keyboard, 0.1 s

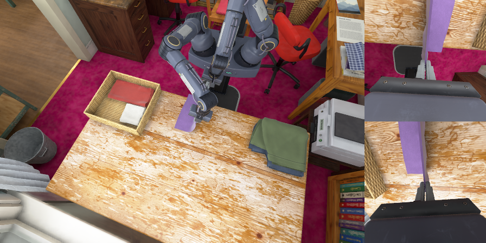R 43 901 415, -18 98 6, 93 20 -31, 3. L 117 901 639, -18 98 6, -93 -19 31, 3. Base. Camera 1837, -4 91 41, 100 4 0

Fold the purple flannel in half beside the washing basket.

R> d5 f6 s1 l1 x3 L> d6 f5 s1 l1 x3
